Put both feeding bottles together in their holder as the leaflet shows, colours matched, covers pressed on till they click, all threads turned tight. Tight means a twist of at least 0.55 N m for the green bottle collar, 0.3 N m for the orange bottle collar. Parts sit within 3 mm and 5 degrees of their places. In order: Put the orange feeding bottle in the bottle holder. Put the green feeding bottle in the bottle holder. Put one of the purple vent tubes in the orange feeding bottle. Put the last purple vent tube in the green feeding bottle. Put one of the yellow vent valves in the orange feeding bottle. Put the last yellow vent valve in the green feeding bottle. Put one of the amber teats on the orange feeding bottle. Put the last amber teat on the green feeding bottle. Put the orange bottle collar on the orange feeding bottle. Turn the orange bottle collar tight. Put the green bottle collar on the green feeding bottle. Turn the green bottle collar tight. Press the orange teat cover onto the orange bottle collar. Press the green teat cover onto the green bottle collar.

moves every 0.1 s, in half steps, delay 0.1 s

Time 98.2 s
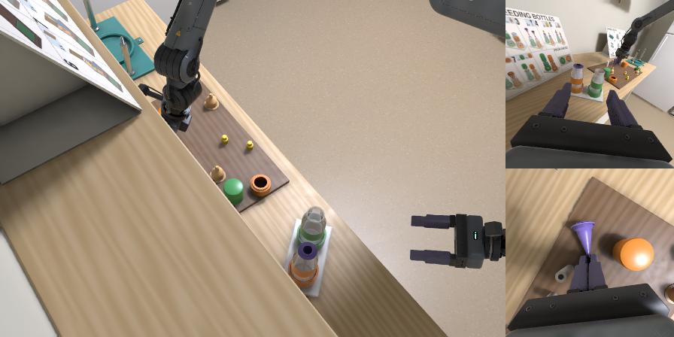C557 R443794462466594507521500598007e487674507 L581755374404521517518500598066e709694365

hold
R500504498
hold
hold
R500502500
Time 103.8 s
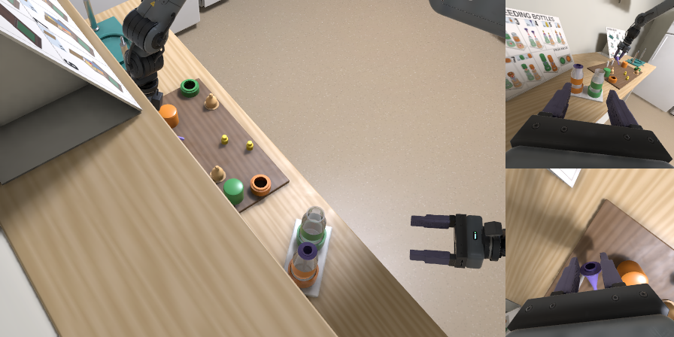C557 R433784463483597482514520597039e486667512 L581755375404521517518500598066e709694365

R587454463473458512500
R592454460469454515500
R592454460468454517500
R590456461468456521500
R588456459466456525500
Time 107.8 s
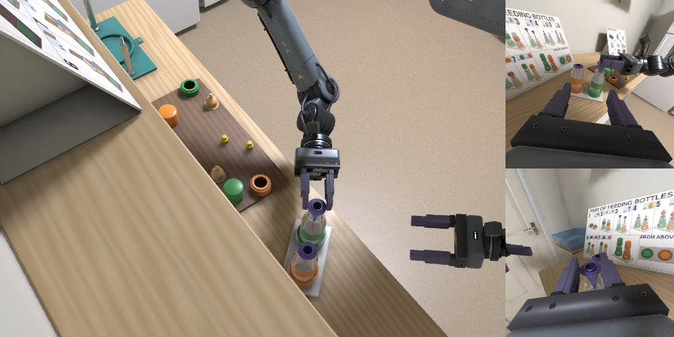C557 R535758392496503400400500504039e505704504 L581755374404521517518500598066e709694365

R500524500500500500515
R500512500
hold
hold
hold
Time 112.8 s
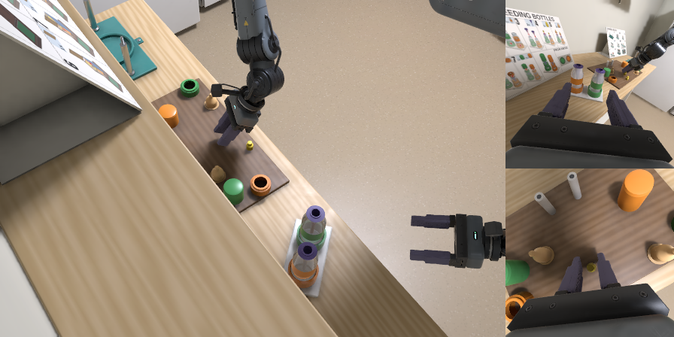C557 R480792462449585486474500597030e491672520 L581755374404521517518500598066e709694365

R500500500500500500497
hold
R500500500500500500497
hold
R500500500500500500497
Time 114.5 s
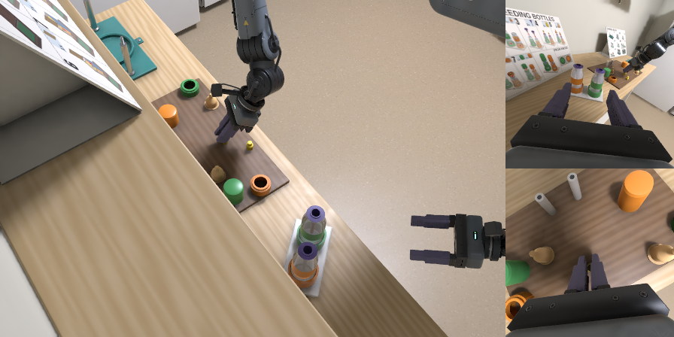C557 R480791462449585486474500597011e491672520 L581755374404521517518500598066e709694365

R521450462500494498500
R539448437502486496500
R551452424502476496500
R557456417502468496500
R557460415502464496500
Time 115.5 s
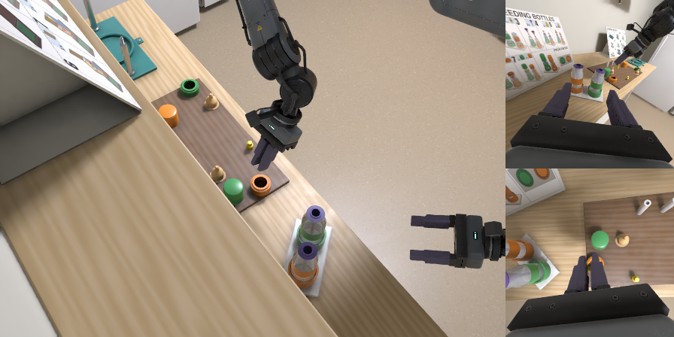C557 R506768423466588467431500572011e490677512 L581755374404521517518500598066e709694365

R556468410498464500500
R558470411498462502500
R558472411496462502500
R556472408496464502500
R552474406496470502500
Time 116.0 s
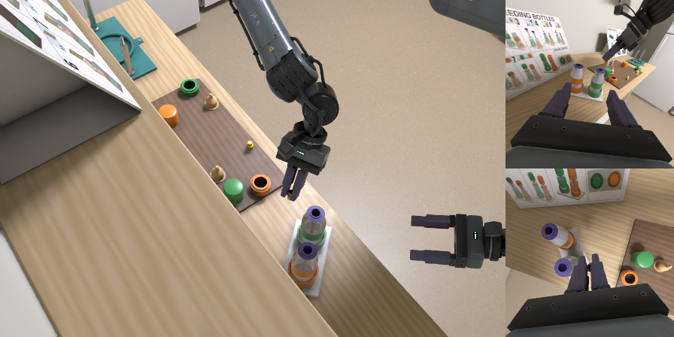C557 R522759398479587455410501543011e491688496 L581755374404521517518500598066e709694365

R548478408496476502500
R532488424496486502500
R516496447
R506500474
R501500492500500500500
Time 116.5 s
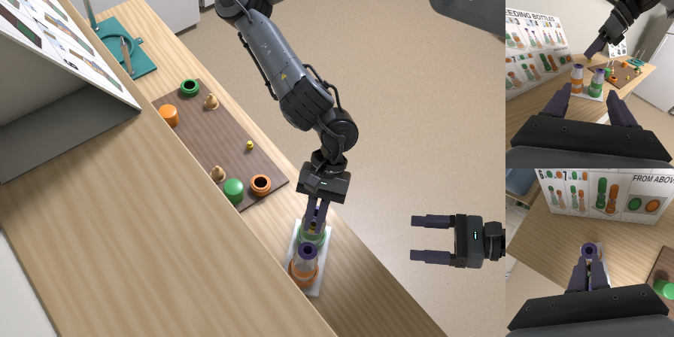C557 R531755378485585450404500529011e496696477 L581755374404521517518500598066e709694365

hold
hold
R494506481
R489510465
R487510461
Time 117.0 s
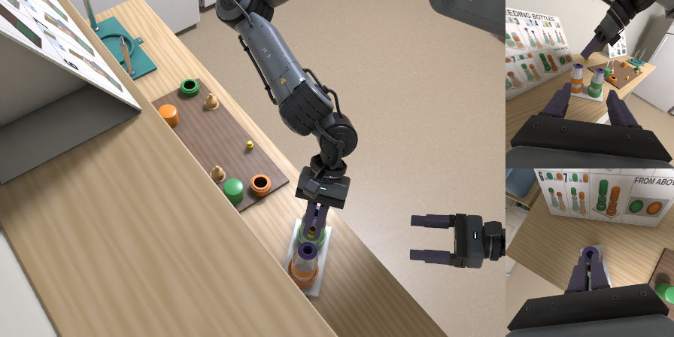C557 R530756375485585450404500529011e496697475 L581755375404521517518500598066e709694365

R491510467
R494520481
R499526494
R500526502
R500520502500500500519
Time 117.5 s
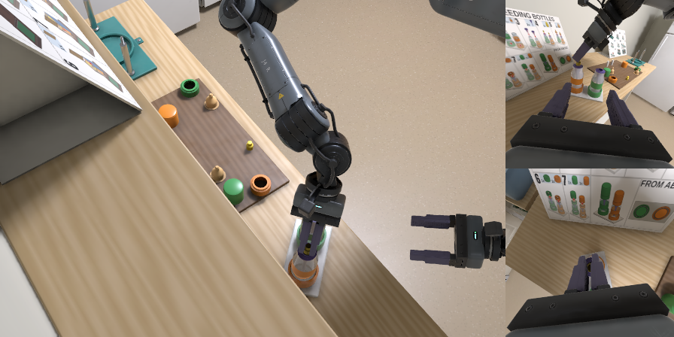C557 R528761369485585450404500529011e498698471 L581755374404521517518500598066e709694365

R500510500
hold
hold
hold
hold
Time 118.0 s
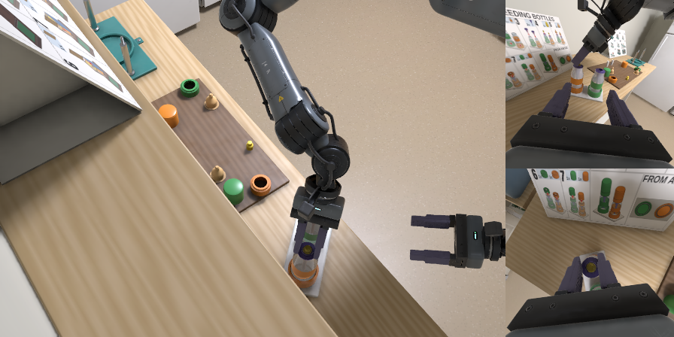C557 R528763370485585450404500529030e498698472 L581755374404521517518500598066e709694365

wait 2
R501488510
R500476526
R494478552502504500500
R484490573502510498506
R478502589504520494500
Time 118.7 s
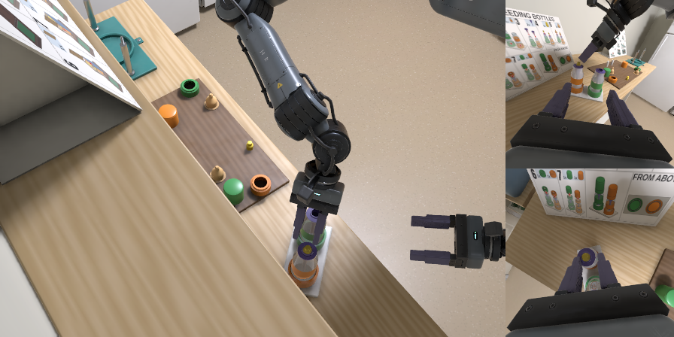C557 R528759378484585451405500531030e496696476 L581755374404521517518500598066e709694365

R474510598507528493500
R472514598507532493500
R470518600508532495500
R470520600508532495500
R472522598506534495500
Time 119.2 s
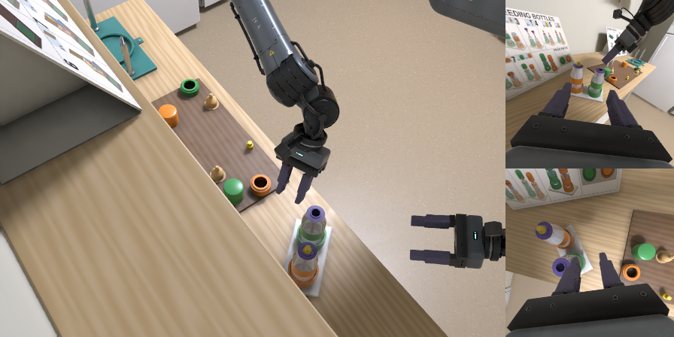C557 R520763405477589461417503556036e492690494 L581755374404521517518500598066e709694365

R470524598506534497500
R470526598504534498500
R468526598504534498500
R468526598504534498500
R468530594504534498500
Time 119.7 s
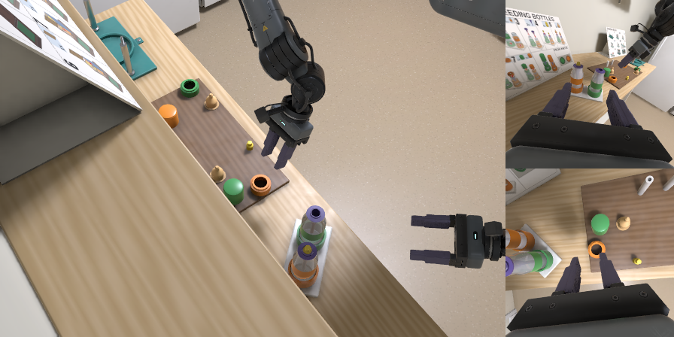C557 R511769432469592474440502580036e490679511 L581755375404521517518500598066e709694365

R468532594504532500500
R468534592502526500500
R469536584502520500500
R473534558502512502500
R481530531
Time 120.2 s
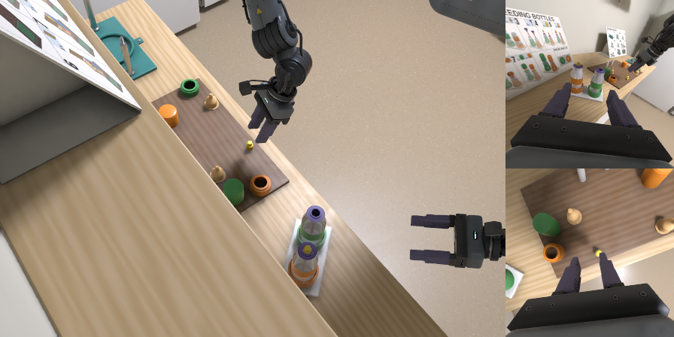C557 R503779456464592485462500592036e490667520 L581755375404521517518500598066e709694365

R491518513
hold
hold
hold
hold
R492514497
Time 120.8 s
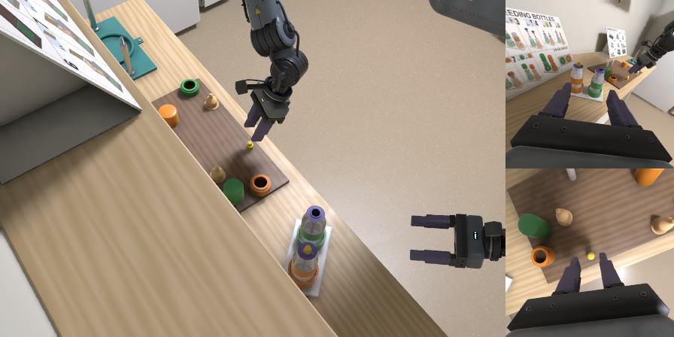C557 R501782459464592486462500593036e490666521 L581755374404521517518500598066e709694365

R486530495
R484538495
R486536495
R488528495
R492520497
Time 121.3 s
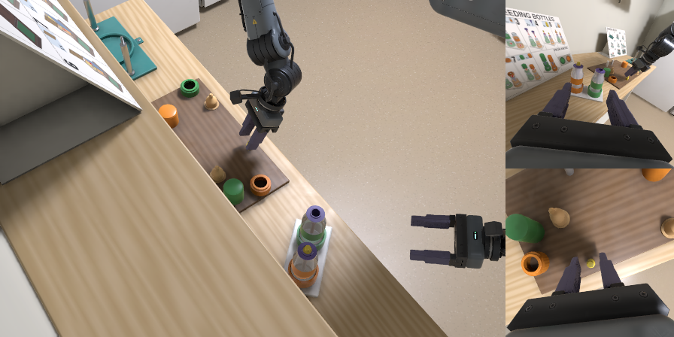C557 R497790458464592486462500593036e491672520 L581755374404521517518500598066e709694365

R496510498
hold
R500500500
R500500500500500500497
hold
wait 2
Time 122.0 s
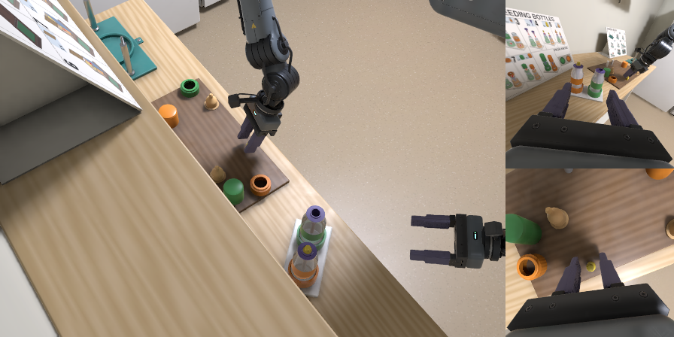C557 R497792457464592486462500593036e492674520 L581755374404521517518500598066e709694365

R500500500500502500497
hold
R500500500500500500497
hold
R500500500500500500497
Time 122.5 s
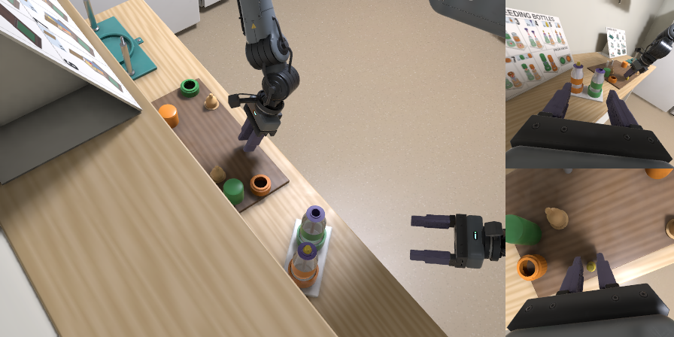C557 R497792457463592486463500593027e492674520 L581755374404521517518500598066e709694365

hold
R500500500500500500497
hold
R500500500500500500497
hold
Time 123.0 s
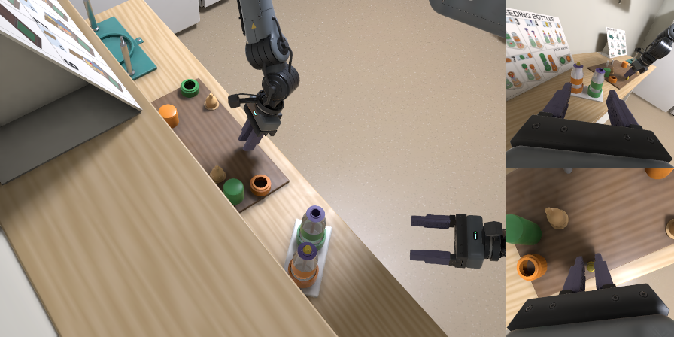C557 R497792457463592486463500593021e492674520 L581755374404521517518500598066e709694365

R500500500500500500497
hold
R500500500500500500497
hold
R500502500500500500497
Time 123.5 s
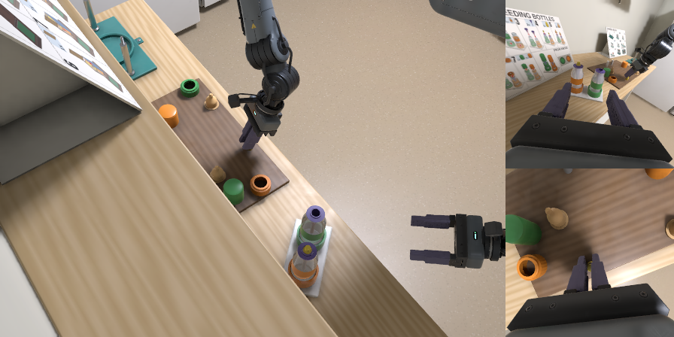C557 R497792457463592486463500593013e492674520 L581755374404521517518500598066e709694365

hold
hold
hold
R502482496
R509460489500496498500
R521444468502484498500
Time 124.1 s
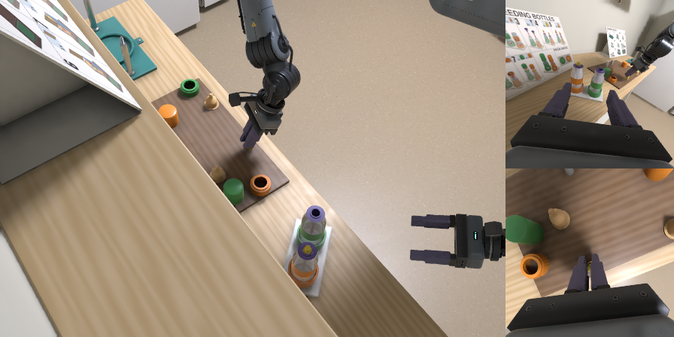C557 R497789457464592486463500593011e491673520 L581755374404521517518500598066e709694365

R536440449502472496500
R552442434504458494500
R556446428504448494500
R557450422502446496500
R557452422502446498500
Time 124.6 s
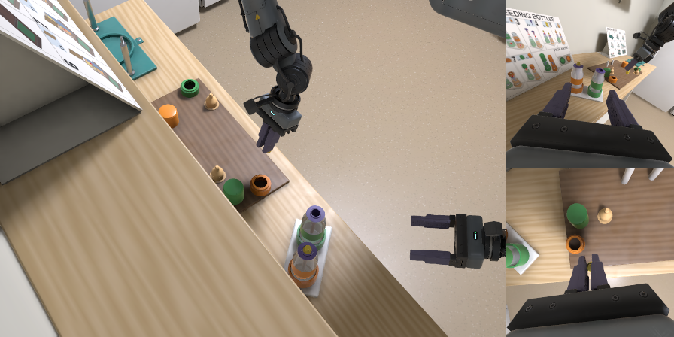C557 R509773441474594477432499573011e489670517 L581755374404521517518500598066e709694365

R557454420500446498500
R559456419498444498500
R557458418496444500497
R557460417494446501500e499536438
R555464416494452501500e502536428
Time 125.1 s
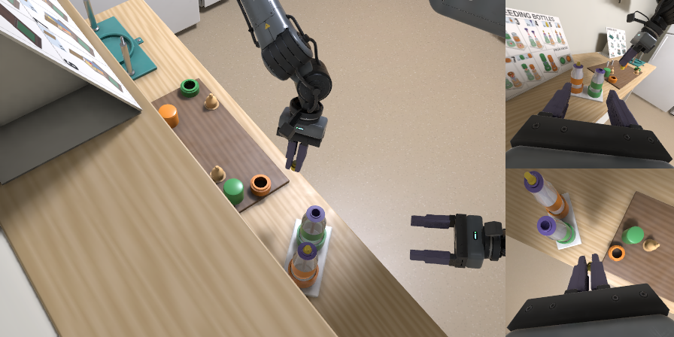C557 R525761418490593466404500529011e489680506 L581755374404521517518500598066e709694365

R549472418494460501500
R534484431496476502500
R520496452498490500500
R508500475
R501500492500500500500
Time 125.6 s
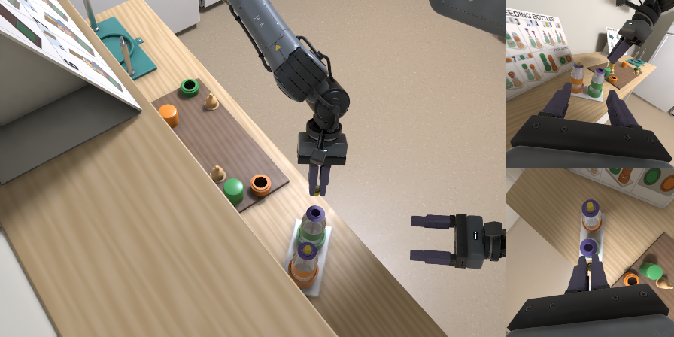C557 R535756400499592461400500503011e491689488 L581755374404521517518500598066e709694365

hold
hold
R500506482
R499510464
R500510458
